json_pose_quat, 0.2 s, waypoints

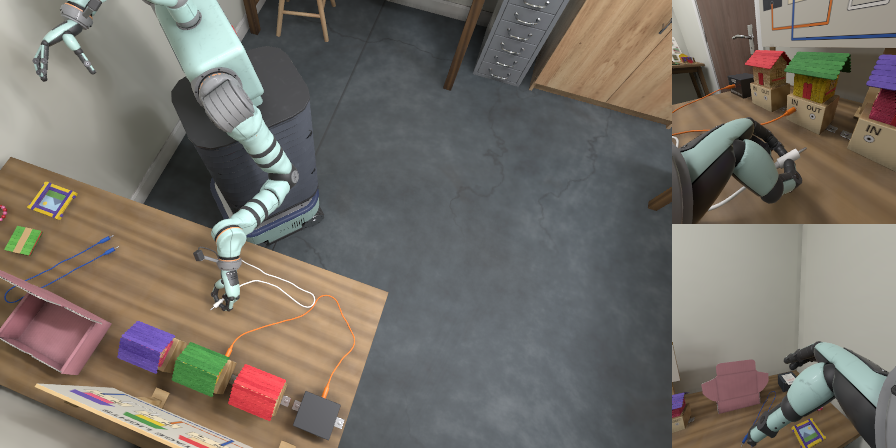R 355 69 442, 20 75 -63, 96 -4 26, 81, tips 13 -10 103, 18 89 104, 3 90 105. L 304 604 42, 69 14 -71, 23 -97 3, 1, tips 17 -29 90, 15 -47 92, 6 -38 52. Base. Camera 134 970 1210, -18 -34 -92, -89 46 0
{"right": {"position": [0.355, 0.069, 0.442], "rotation": [0.201, -0.613, -0.661, -0.382], "gripper": 0.081, "thumb": [0.013, -0.010, 0.103], "index": [0.018, 0.089, 0.104], "middle": [0.003, 0.090, 0.105]}, "left": {"position": [0.304, 0.604, 0.042], "rotation": [0.032, -0.917, -0.111, -0.381], "gripper": 0.001, "thumb": [0.017, -0.029, 0.090], "index": [0.015, -0.047, 0.092], "middle": [0.006, -0.038, 0.052]}, "base": [0.000, 0.000, 0.000]}

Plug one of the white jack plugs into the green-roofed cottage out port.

{"right": {"position": [0.354, 0.069, 0.442]}, "left": {"position": [0.309, 0.624, 0.042], "rotation": [0.067, -0.908, -0.185, -0.370], "gripper": 0.000, "thumb": [0.019, -0.049, 0.077], "index": [0.021, -0.027, 0.075]}}
